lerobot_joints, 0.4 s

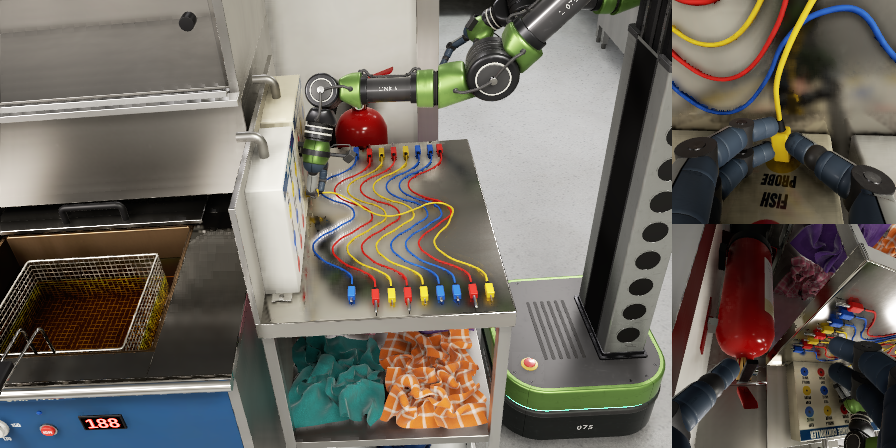R joints -8 -47 141 -37 -50 -78, 341 -208 143, 62 29 -73, -42 91 0, 71, tips 0 -45 145, 12 44 147, -12 44 147. L joints -7 35 54 -31 -80 -87, 706 174 49, 13 -18 -97, 20 97 -15, 5, tips 0 9 143, 12 -13 146, -12 -13 147. Torso joints 758. Base. Camera 581 1410 878, 6 -80 -60, -100 0 -9
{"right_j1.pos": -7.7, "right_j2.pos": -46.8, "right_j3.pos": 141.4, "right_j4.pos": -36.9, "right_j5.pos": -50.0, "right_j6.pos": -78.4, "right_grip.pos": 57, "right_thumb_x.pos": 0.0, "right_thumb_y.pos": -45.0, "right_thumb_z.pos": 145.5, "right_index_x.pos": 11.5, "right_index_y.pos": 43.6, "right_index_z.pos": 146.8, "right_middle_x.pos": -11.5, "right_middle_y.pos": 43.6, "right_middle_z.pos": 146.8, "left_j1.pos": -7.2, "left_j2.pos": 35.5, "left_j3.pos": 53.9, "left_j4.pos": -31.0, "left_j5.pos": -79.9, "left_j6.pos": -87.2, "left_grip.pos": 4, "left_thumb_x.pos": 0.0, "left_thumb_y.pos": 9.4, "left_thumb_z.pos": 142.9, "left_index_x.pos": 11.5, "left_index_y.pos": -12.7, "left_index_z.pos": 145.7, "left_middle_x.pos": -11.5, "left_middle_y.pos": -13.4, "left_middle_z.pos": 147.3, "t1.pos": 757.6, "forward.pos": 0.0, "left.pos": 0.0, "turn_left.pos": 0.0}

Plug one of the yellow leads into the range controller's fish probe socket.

{"right_j1.pos": -7.6, "right_j2.pos": -46.6, "right_j3.pos": 141.4, "right_j4.pos": -36.7, "right_j5.pos": -50.2, "right_j6.pos": -78.7, "right_grip.pos": 57, "right_thumb_x.pos": 0.0, "right_thumb_y.pos": -45.0, "right_thumb_z.pos": 145.5, "right_index_x.pos": 11.5, "right_index_y.pos": 43.9, "right_index_z.pos": 146.9, "right_middle_x.pos": -11.5, "right_middle_y.pos": 43.9, "right_middle_z.pos": 146.9, "left_j1.pos": -7.2, "left_j2.pos": 36.1, "left_j3.pos": 53.0, "left_j4.pos": -30.9, "left_j5.pos": -80.2, "left_j6.pos": -87.4, "left_grip.pos": 0, "left_thumb_x.pos": 0.0, "left_thumb_y.pos": -13.8, "left_thumb_z.pos": 129.6, "left_index_x.pos": 11.5, "left_index_y.pos": 8.1, "left_index_z.pos": 136.6, "left_middle_x.pos": -11.5, "left_middle_y.pos": 10.9, "left_middle_z.pos": 135.3, "t1.pos": 757.3, "forward.pos": 0.5, "left.pos": 0.0, "turn_left.pos": 0.0}
